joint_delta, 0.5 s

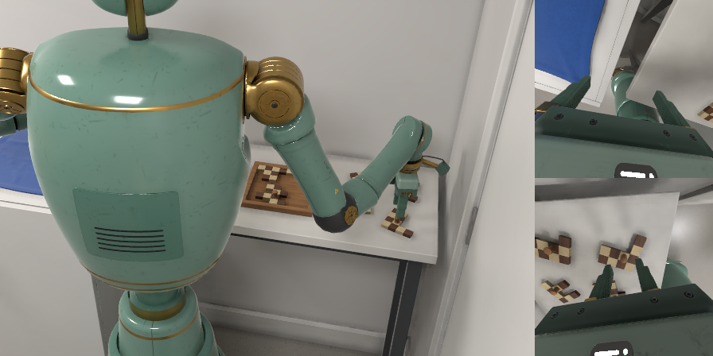R joints 2 22 41 94 68 -135 102, 277 -556 60, 1 0 -100, -100 0 -1, 40. L joints 40 40 -64 110 85 -110 96, 366 185 73, 0 0 -100, 0 -100 0, 110. Torso joints 416. Base. Camera -1075 -247 1119, 81 1 -59, 3 -100 3

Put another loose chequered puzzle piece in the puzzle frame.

R486501480450441612436488
